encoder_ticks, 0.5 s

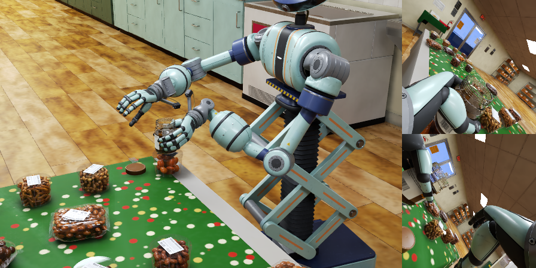R joints 61 37 -71 101 1 -24 41, 670 -32 160, 74 24 -62, 34 67 66, 88, tips 15 -5 124, 21 98 126, 4 99 125, -12 99 122. L joints 24 1 -41 106 -58 -94 137, 597 113 130, 95 0 -30, -1 -100 -1, 52, tips 15 -9 123, 21 -75 125, 4 -77 125, -12 -81 121. Torso joints 247. Camera 962 1655 770, -29 -88 -37, -95 31 0
2743,2474,1243,3200,2065,1773,2518,88,15,-5,124,21,98,126,4,99,125,-12,99,122,2322,2061,1578,3252,1387,973,3610,52,15,-9,123,21,-75,125,4,-77,125,-12,-81,121,247

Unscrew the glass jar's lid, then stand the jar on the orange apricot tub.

2743,2474,1243,3200,2064,1772,2518,88,15,-6,124,21,98,126,4,99,125,-12,99,122,2312,2062,1575,3259,1382,972,3611,37,19,-49,116,20,-49,119,4,-59,118,-12,-74,120,247
